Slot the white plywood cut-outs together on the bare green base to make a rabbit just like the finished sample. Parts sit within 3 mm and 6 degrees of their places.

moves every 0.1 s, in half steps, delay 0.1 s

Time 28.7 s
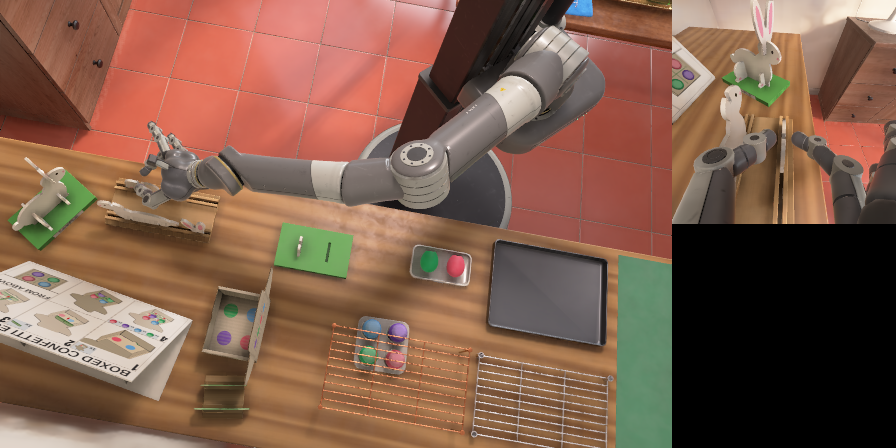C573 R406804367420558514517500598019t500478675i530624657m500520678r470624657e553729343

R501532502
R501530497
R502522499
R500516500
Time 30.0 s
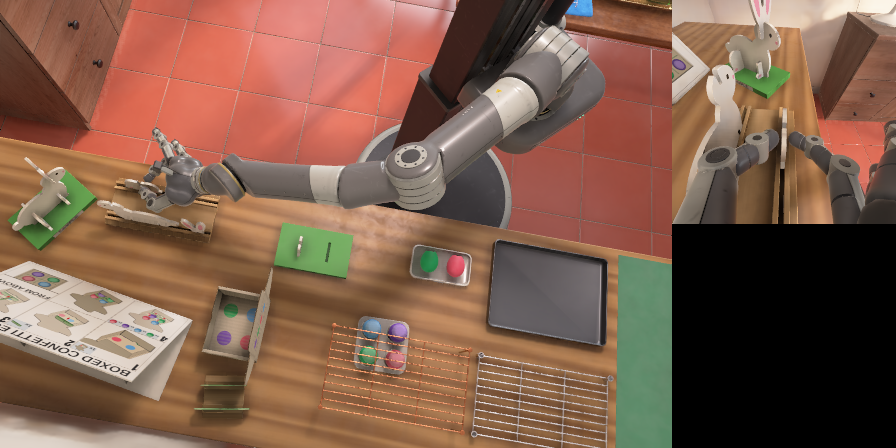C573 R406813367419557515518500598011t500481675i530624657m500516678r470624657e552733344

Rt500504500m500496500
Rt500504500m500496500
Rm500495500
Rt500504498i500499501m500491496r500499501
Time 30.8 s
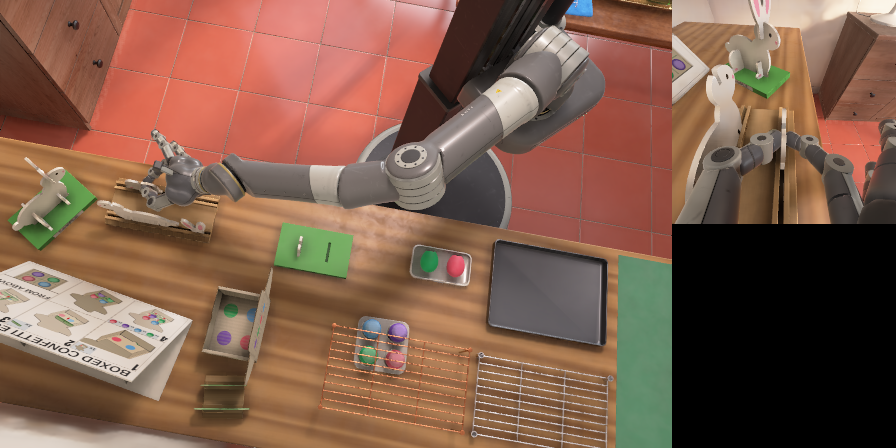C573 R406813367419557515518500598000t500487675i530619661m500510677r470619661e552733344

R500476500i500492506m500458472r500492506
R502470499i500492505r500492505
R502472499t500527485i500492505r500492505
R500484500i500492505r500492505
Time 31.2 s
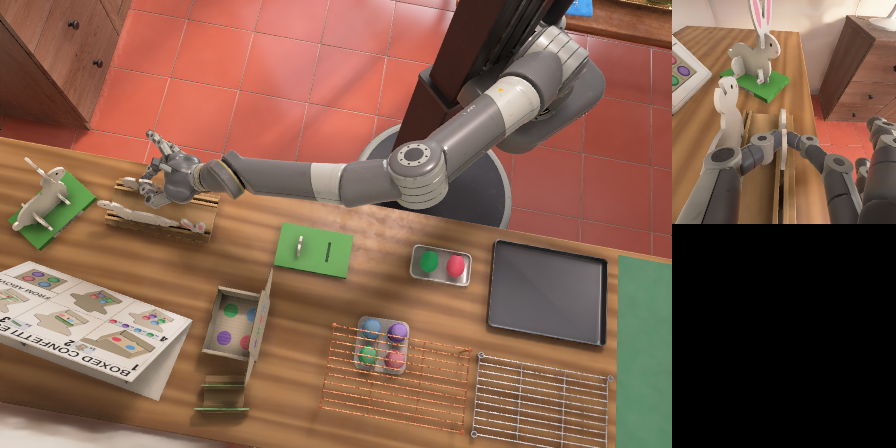C573 R407808367419557515518500598000t500488674i530609668m500510677r470609668e552731343

Ri500492505r500492505
Ri500492504r500492504
Ri500491504r500491504
R502496499
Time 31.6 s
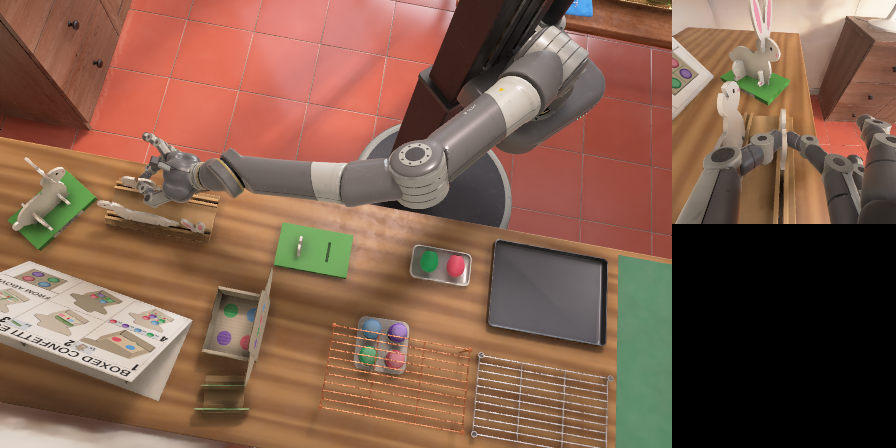C573 R406806367419557515518500598000t500488674i530600674m500510677r470600674e553730343

R506480500500494496500
R514462497500488489500e502446506
R525454497501484482500e505438507
R535462490504478477500e504434511
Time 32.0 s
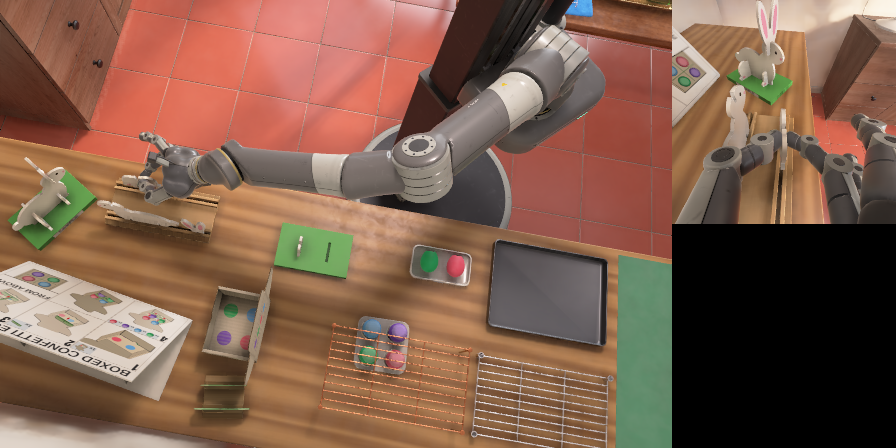C573 R409801367422561510512499599000t500488674i530595675m500510677r470595675e553723344

R539466491504474477500
R546470490504474477500
R553474487505472476500
R558476483507472475500
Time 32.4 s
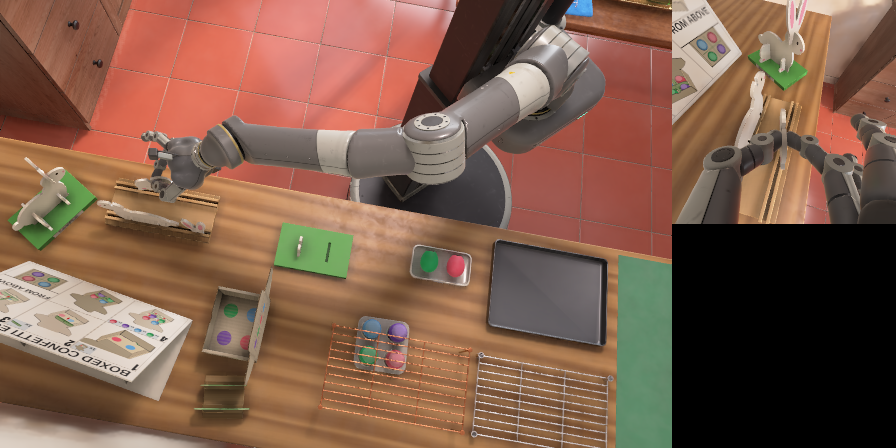C573 R418794364432573499492495600000t500488674i530595676m500510677r470595676e555708346

R564478483508472477500
R572480482507470480500
R579482477508468482500
R585486476508468484500
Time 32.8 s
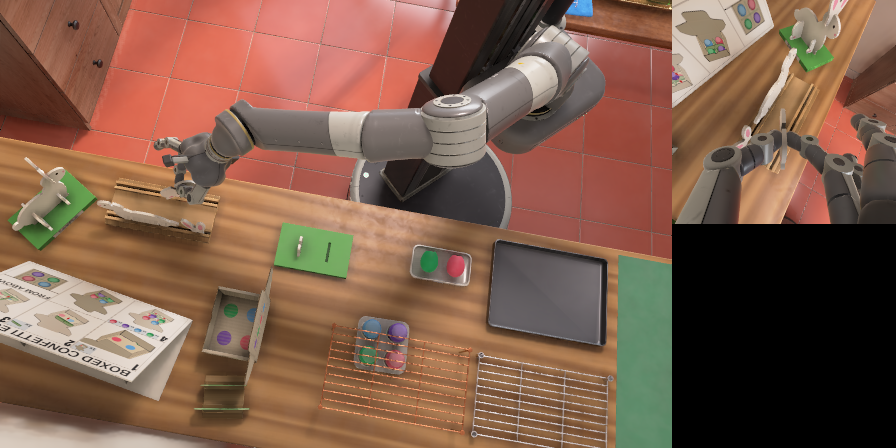C573 R433790359445583489469492595000t500488674i530595676m500510677r470595676e560695348

R591490474507468486500
R596492472506466489500
R598494471508466493500
R599496473507468495500
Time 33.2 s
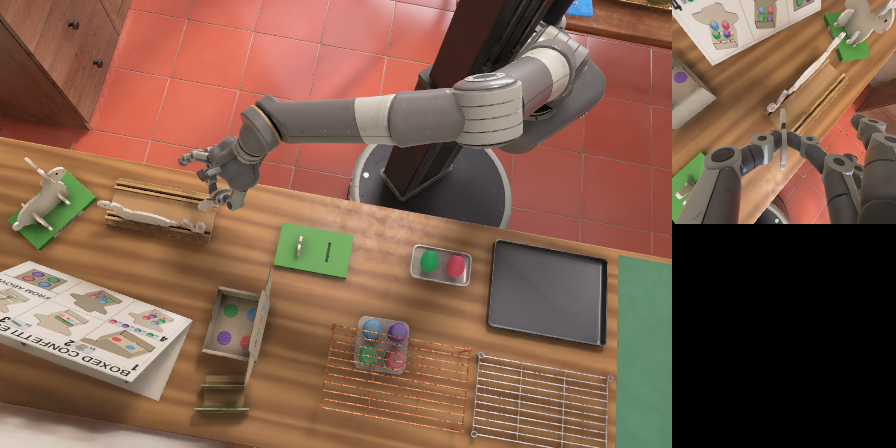C573 R454787353455587482446490583000t500488674i530595676m500510677r470595676e569681350

R598500471504468500500e551442518
R599504473501466504500e547444526
R599508473500466506500
R595510474497468510500
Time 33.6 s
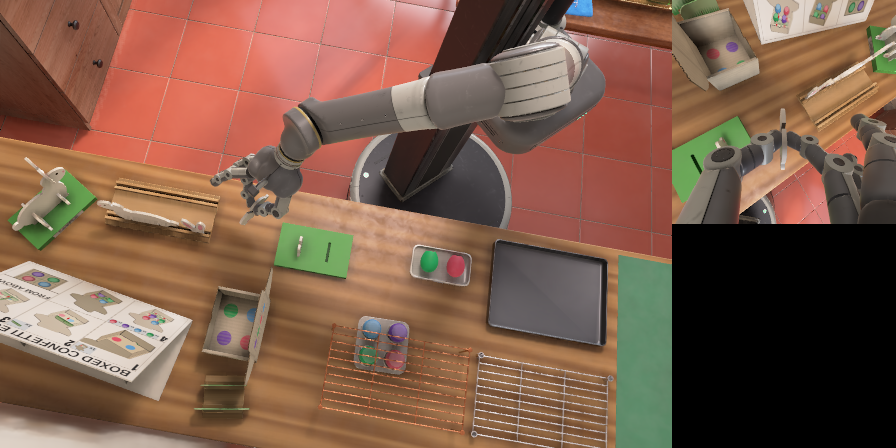C573 R476788346458587473427486567000t500488674i530595676m500510677r470595676e580668354

R588512477496470510500e522454554
R579512481496472510500e515468542
R573516479492472512500e515486509
R571520478491470515500e510498492
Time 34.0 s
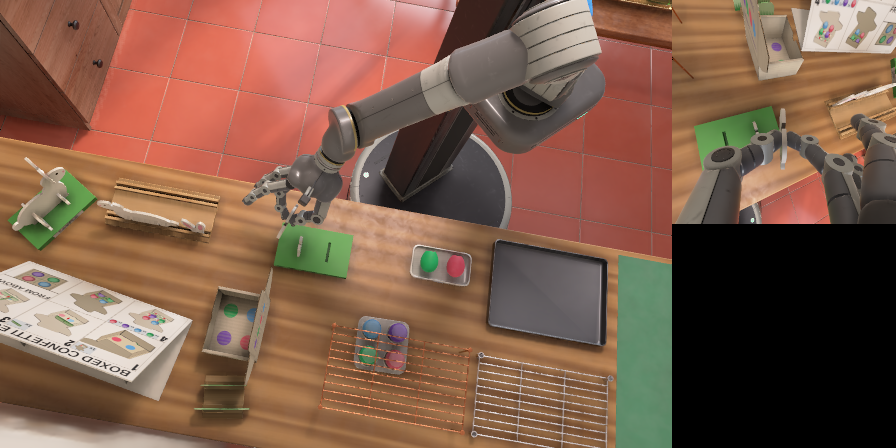C573 R495790341458582461415480549000t500488674i530595676m500510677r470595676e587658364

R566522482490470517500e501506487
R561522486487472516500
R555524486485472517500
R550530486483472518500
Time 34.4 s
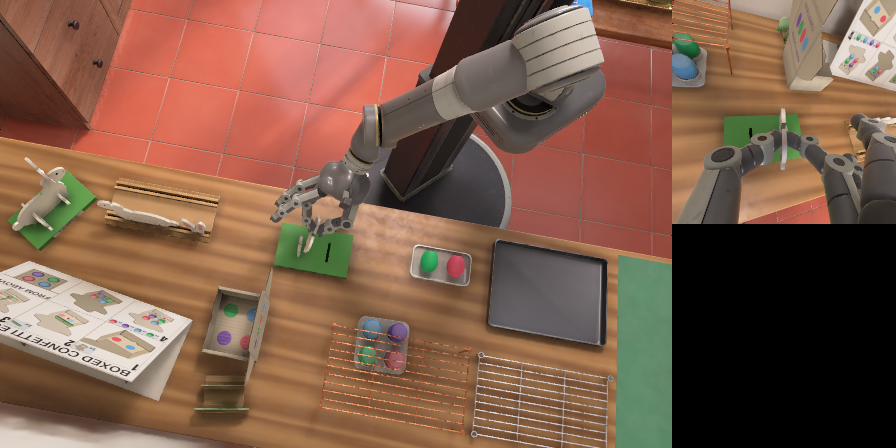C573 R509794337458572445410472532000t500488674i530595676m500510677r470595676e588659361

R546538490484476515500
R540546492486478512500
R529546492489484509500
R516542496
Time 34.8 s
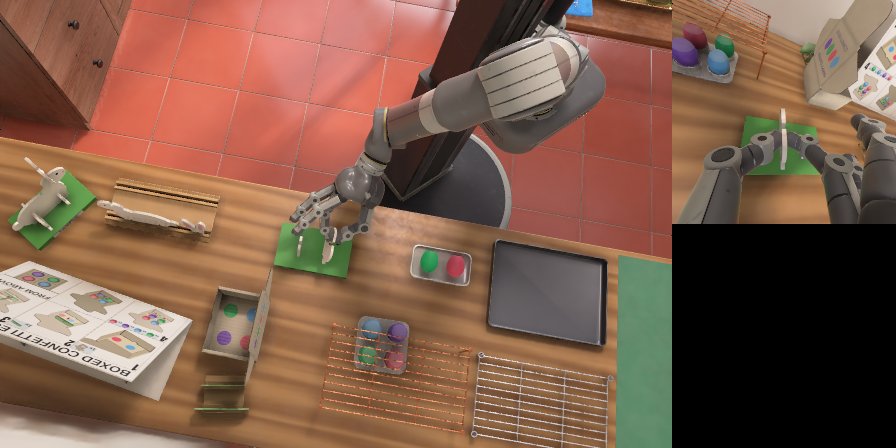C573 R519803334461561431409464520000t500488674i530595676m500510677r470595676e578669355

R506528500
R503512501
R500502500
hold
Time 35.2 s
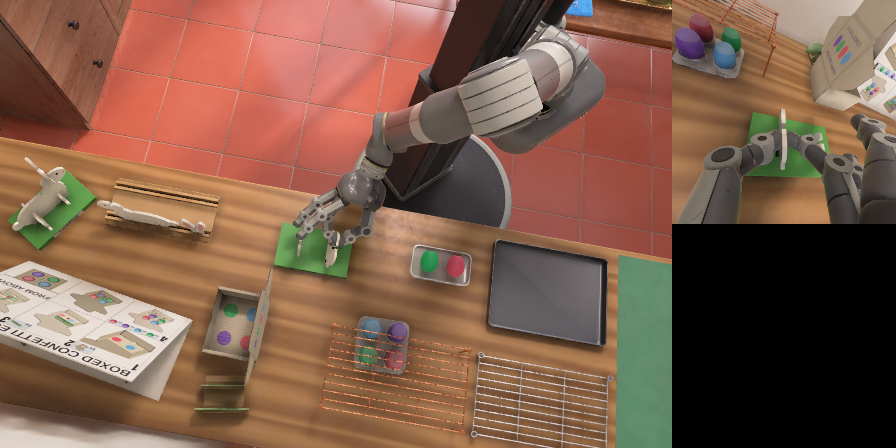C573 R520808334462560430409464519000t500488674i530595676m500510677r470595676e572676352

hold
R500502500
R502506499501500502500
R502510499
R502512499
R500510500
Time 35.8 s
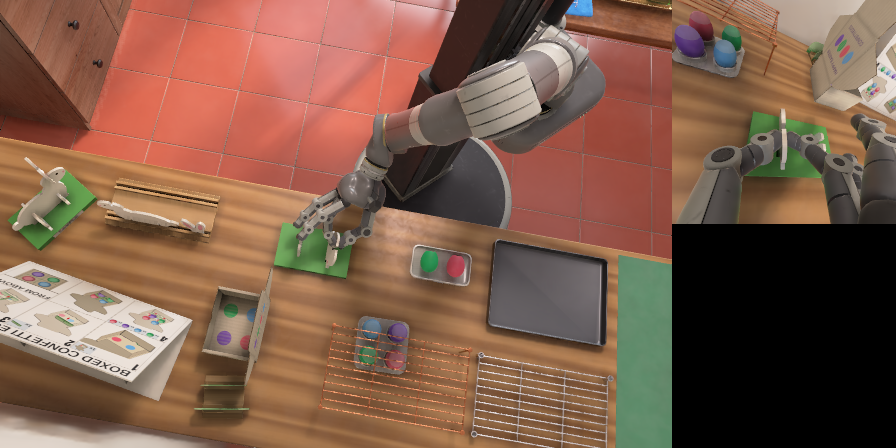C573 R520809333461560430409463519000t500488674i530595676m500510677r470595676e572677351

R500506500
R504502499
R506500500
R504500499499502498500
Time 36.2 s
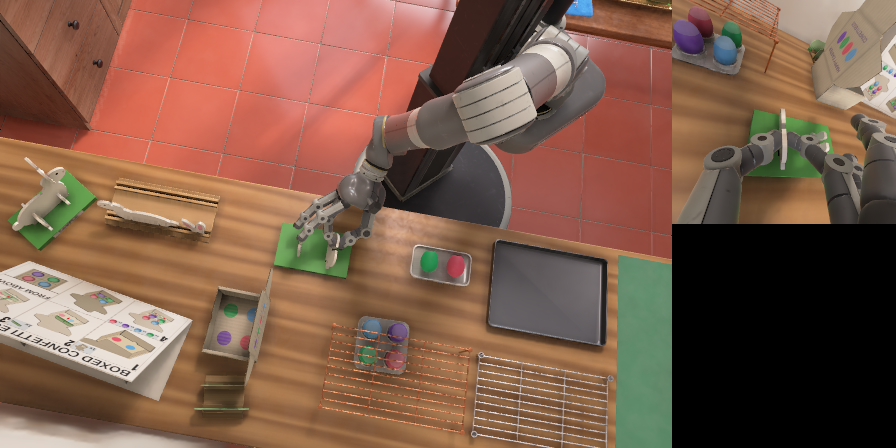C573 R521811333461560430409463519000t500488674i530595676m500510677r470595676e571678350

R500500500498502490500e494492513
R496498501498502484500
R491496504496502480500
R490498502497502477500i500499501m500457471r500499501
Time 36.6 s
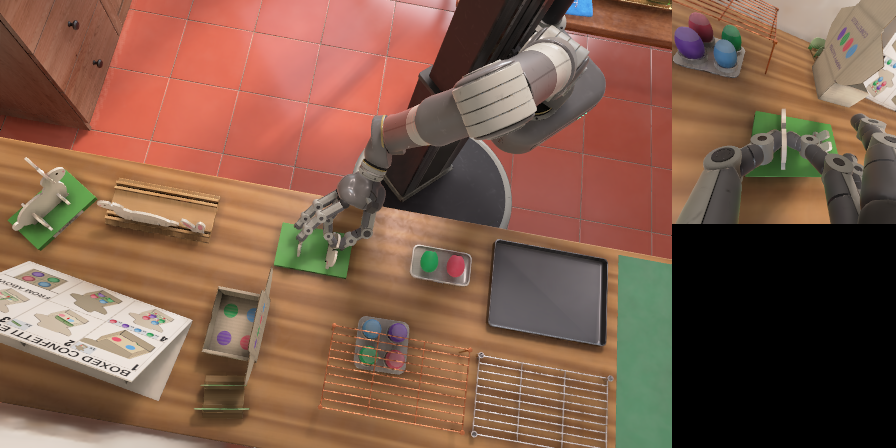C573 R521810333464561430407469521000t500488674i530595676m500510677r470595676e570677352

R487498501497500477500
R489500500496500480500
R490500497496502484500
R492500497497500488500
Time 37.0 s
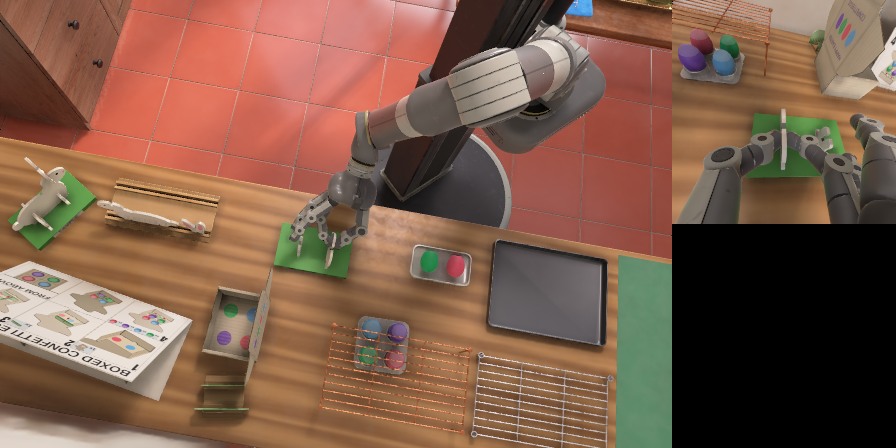C573 R518810334473565428404486523000t500488674i530594676m500510677r470594676e568676356

R495502498498500490500
R496504500495500493500
R498504501494500496500
R497506503493500499500
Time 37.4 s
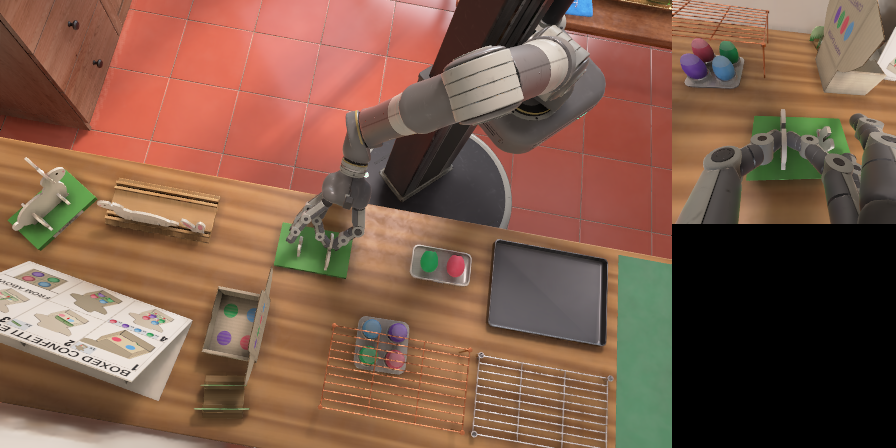C573 R517811333478564427403493523000t500488674i530594676m500510677r470594676e566677358

R500506504491500499500
R500508504491500499500
R500508504492500501500
R500508504492500501500
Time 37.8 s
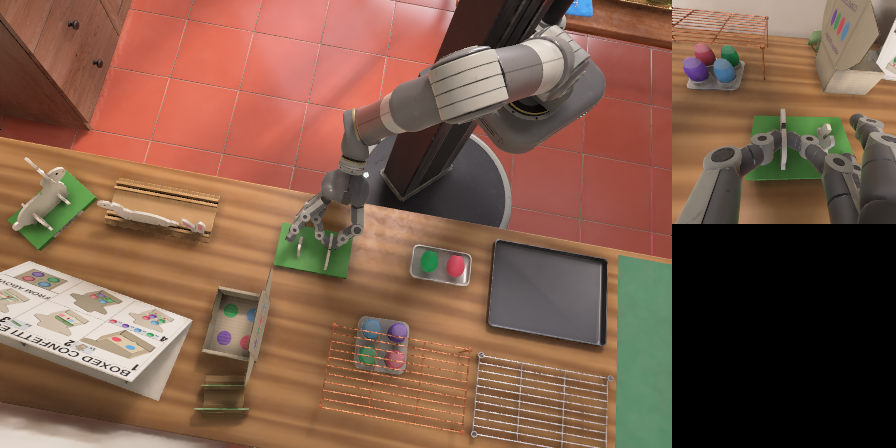C573 R517812334478560423403496524000t500488674i530594676m500510677r470594676e561680359

R500506504494500500500
R501504504
R501504502498500501500
hold
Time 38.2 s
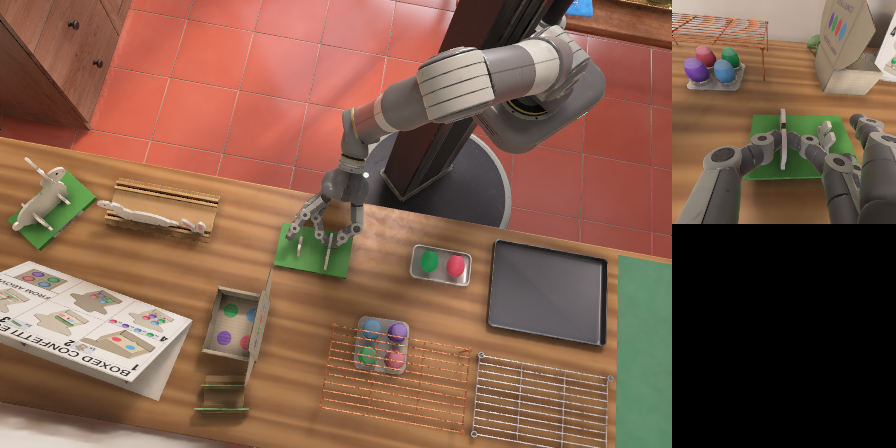C573 R517813335478557421403496524000t500488674i530594676m500510677r470594676e558683361

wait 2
Rt500514494m500476488
R500500500t500499500m500499500
Rt500498500m500501500
Rt500498500m500502500
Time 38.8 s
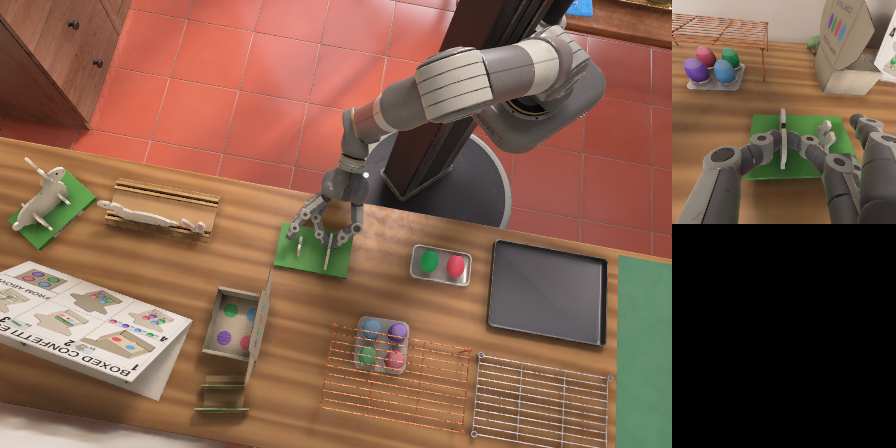C573 R516813335478556421403496524001t500486675i530594676m500511678r470594676e557683361

Rt500497499m500503499
Rt500494500i500509496m500507500r500509496
Rt500492501i500519490m500508500r500519490
Rt500495501i500523486m500506500r500523486
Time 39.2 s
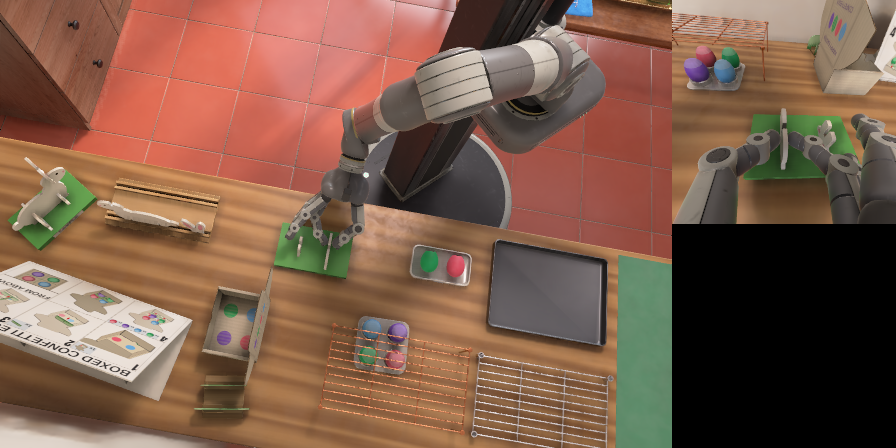C573 R517813335478557421403496524011t500482674i530599675m500516677r470599675e557683361

Ri500519487m500502500r500519487
Rt500499501i500512491r500512491
Ri500507494m500500501r500507494
hold
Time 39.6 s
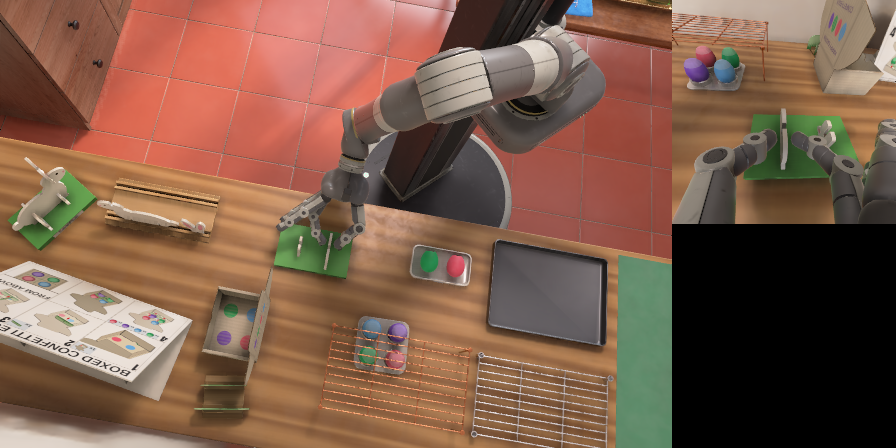C573 R517813335478557421403496524019t500478676i530622659m500520678r470622659e557683361

R500498500i500502498r500502498
Ri500504496r500504496
R500486500
R500466500
R492452501504508499500r500505496
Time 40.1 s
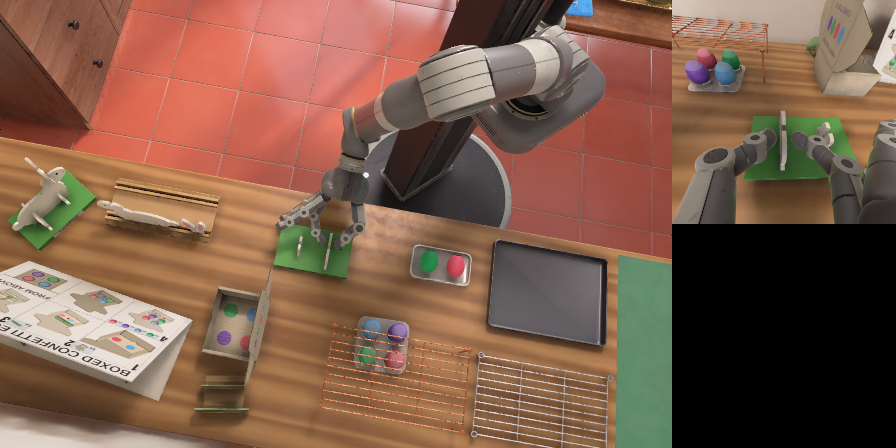C573 R516811335478557421403496524019t500478676i530622660m500520678r470622660e558682361

R477450503507518497500i500505496r500503497
R462458502511526496500r500503497
R450470503513530495500i500503497r500501499
R441478504512532493500e545472488
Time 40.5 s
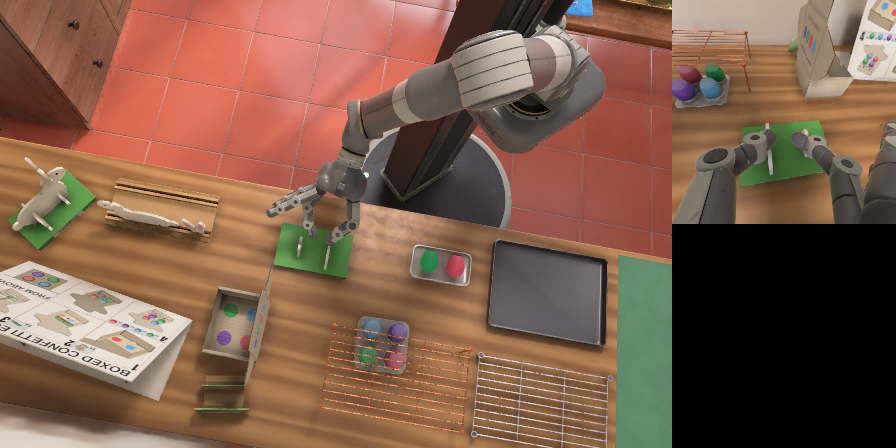C573 R510801336468562428408497538019t500478676i530625657m500520678r470625657e569672361

R433482505512534493500i500499500e537480489
R423484507512534493500e527490487
R412484507510536494500e516498487
R404488508509536494500i500501500
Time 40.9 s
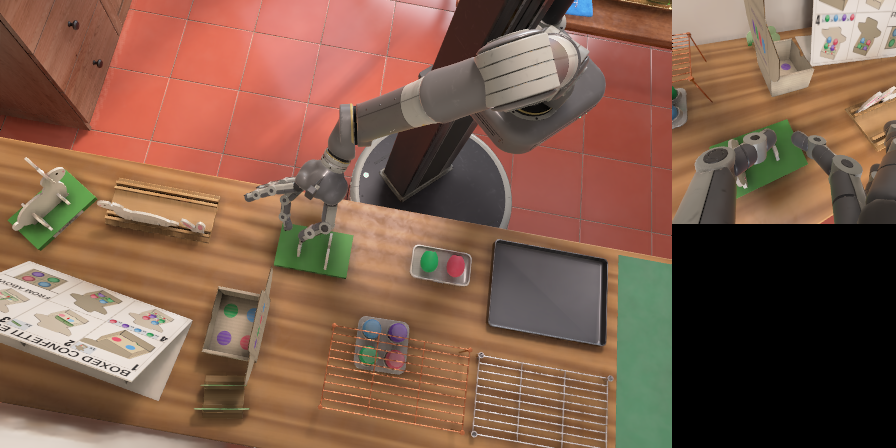C573 R494798337456570443420498560019t500478676i530624657m500520678r470625657e576668358

R400490508507534495500i500500501
R398490509506534498500i500500501
R399492511504534499500
R399494511500532500500
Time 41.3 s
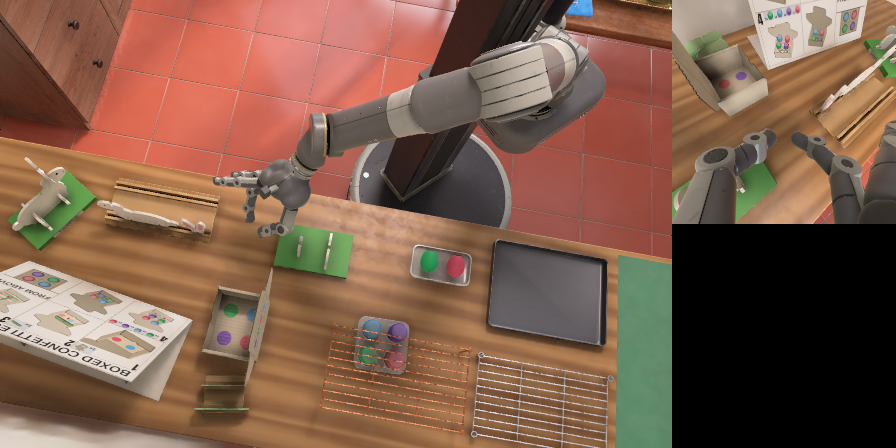C573 R472795340446574459438499578019t500478676i530625657m500520678r470625657e575671356

R398496509499532503500i500501499e468534491
R396498510500534504500e467538492
R399498511499534507500e466544490
R399500511497532510500
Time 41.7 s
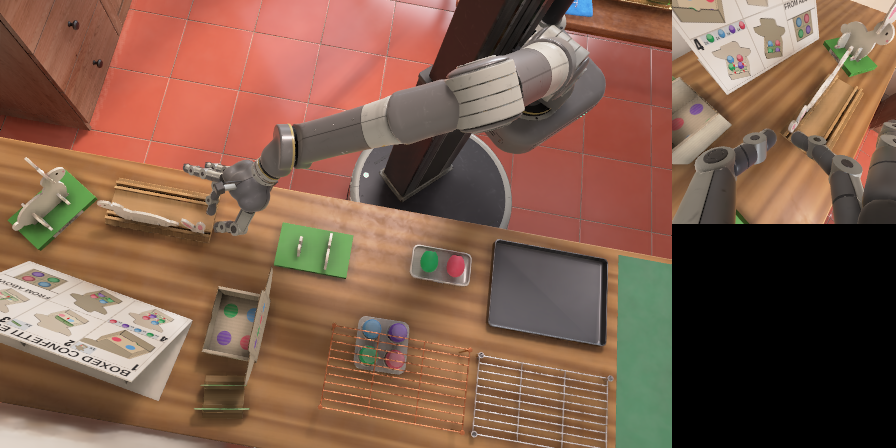C573 R449794342437573473459499591019t500478676i530623658m500520678r470625657e567678355

R401502510498534512500
R404504508496534512500
R410504506497534514500
R418506505498534516500
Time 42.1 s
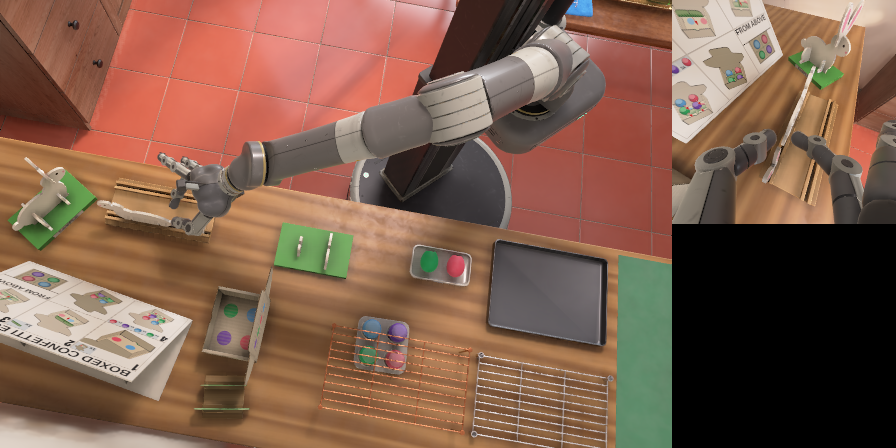C573 R427794345427567488483499599019t500478676i530623658m500520678r470625657e559689354

R427508506499532518500
R437510504500530517500
R445510503502528516500
R456514503501522513500
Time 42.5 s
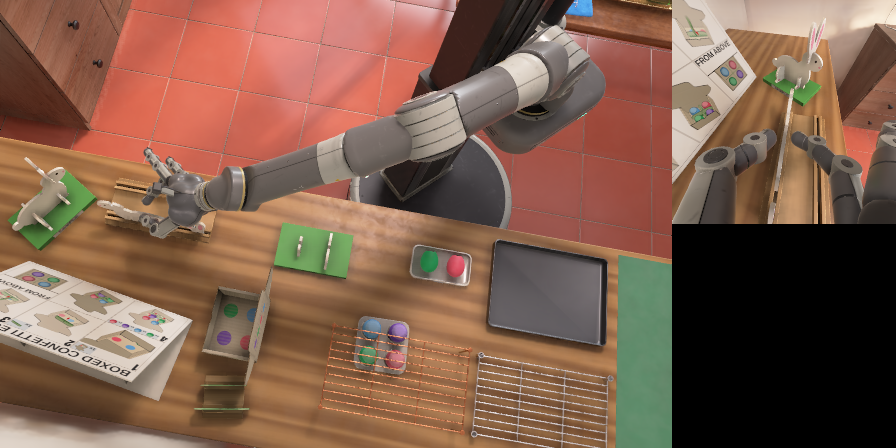C573 R411795347419558506507500600019t500478676i530623658m500520678r470625657e552702353

R468518500499514509500
R479514502500510506500
R492506501501504504500
hold
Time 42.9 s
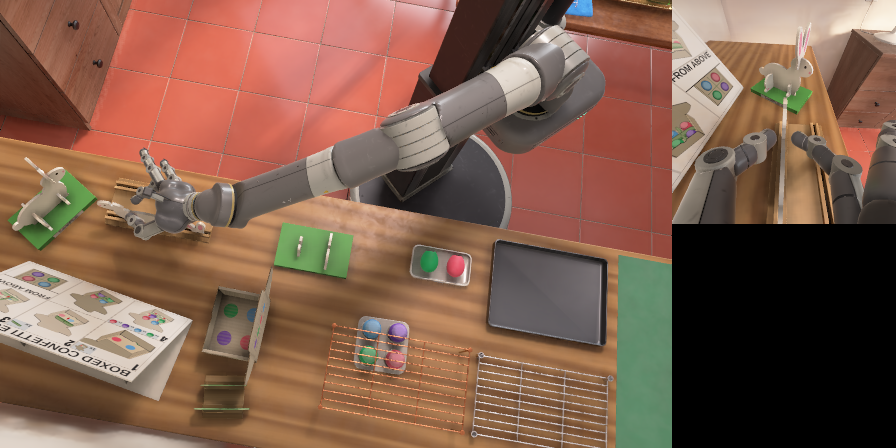C573 R405798347417554515518500598019t500478676i530623658m500520678r470625657e548713353

hold
hold
R499514503
R501528502
